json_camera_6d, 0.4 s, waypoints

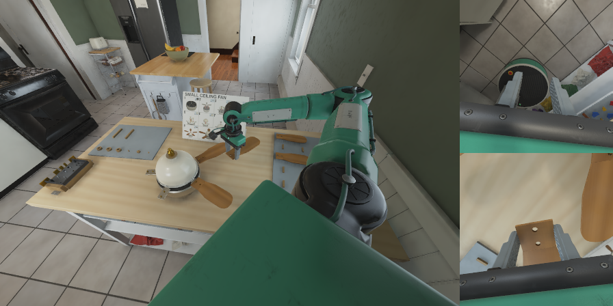R 12 2 714, 0 71 71, -65 -53 54, 51. L -521 517 15, -1 71 70, -45 -63 63, 42. Base. Head -47 45. Camera 675, 0 -71 -71
{"right": {"position": [0.012, 0.002, 0.714], "rotation": [-0.757, 0.461, -0.464, -0.654, -0.535, 0.535], "gripper": 0.051}, "left": {"position": [-0.521, 0.517, 0.015], "rotation": [-0.894, 0.312, -0.321, -0.448, -0.632, 0.633], "gripper": 0.042}, "base": [0.000, 0.000, 0.000], "head": [-0.821, 0.786]}

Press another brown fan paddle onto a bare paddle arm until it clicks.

{"right": {"position": [-0.096, -0.045, 0.703], "rotation": [-0.415, 0.645, -0.642, -0.910, -0.297, 0.290], "gripper": 0.041}, "left": {"position": [-0.521, 0.517, 0.015], "rotation": [-0.894, 0.313, -0.321, -0.448, -0.633, 0.632], "gripper": 0.042}, "base": [0.000, 0.000, 0.000], "head": [-0.820, 0.786]}
